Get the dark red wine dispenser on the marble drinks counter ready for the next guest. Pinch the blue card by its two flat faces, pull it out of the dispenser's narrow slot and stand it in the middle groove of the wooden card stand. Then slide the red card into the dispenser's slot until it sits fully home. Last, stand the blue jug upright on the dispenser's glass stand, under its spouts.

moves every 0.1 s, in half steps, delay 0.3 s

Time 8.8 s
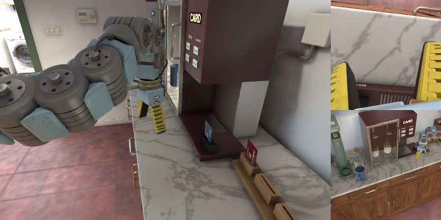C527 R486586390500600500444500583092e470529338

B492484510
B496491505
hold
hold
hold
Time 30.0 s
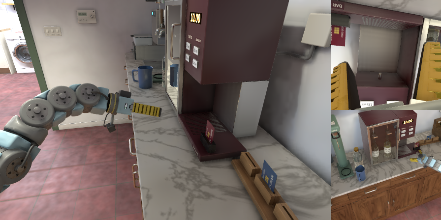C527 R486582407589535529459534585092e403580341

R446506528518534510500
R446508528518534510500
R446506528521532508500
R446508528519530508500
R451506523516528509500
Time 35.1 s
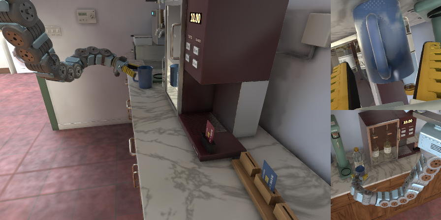C527 R460587541592536482519500598092e377572501

R500500500
hold
R500500500500500500464
hold
hold
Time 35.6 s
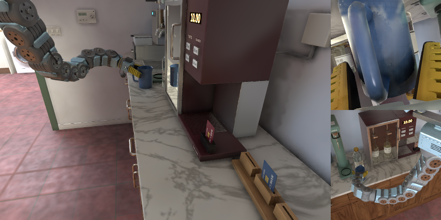C527 R467587539592534481521500598092e382572501

hold
hold
hold
hold
hold
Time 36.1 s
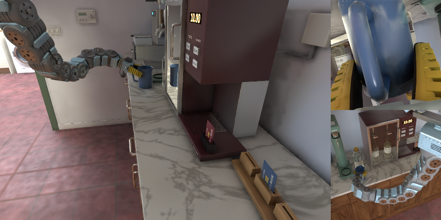C527 R467587539592534481521500598077e382572501

R500478500
R500458500
R501448502
R500452500
R500470500
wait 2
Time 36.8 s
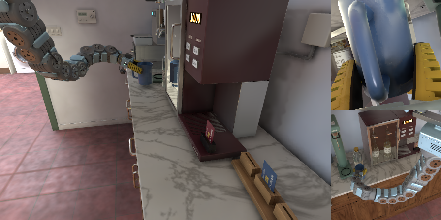C527 R467580539592535481520500598077e382570502

hold
R505498468
R512500433
R518502405500498500500
R520504399
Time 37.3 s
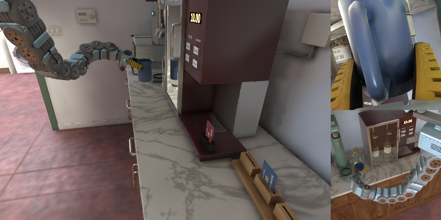C527 R467577539592534481521500598077e382569503

R519502393
R519502395499500498500e499522414
R519502395
R519502395
R519500395501500498500
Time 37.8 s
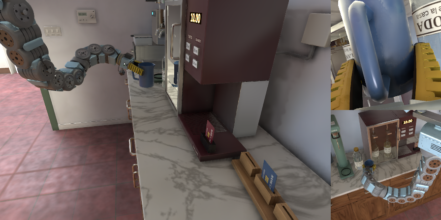C527 R471577515592535482519500598077e384576481

R521504396
R521504396500500500500
R523506396498498499500
R525504397
R528506398
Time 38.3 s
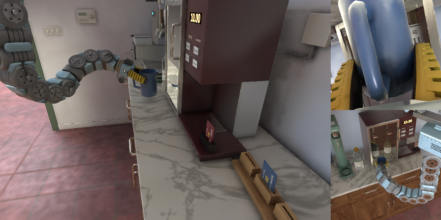C527 R477578485592535483518500598077e383580457

R529502409500498500500e500500437
R531498417500496500500e505498443
R532496420500496500500e505496454
R536494423501496498500e511496457
R537494424e516496455
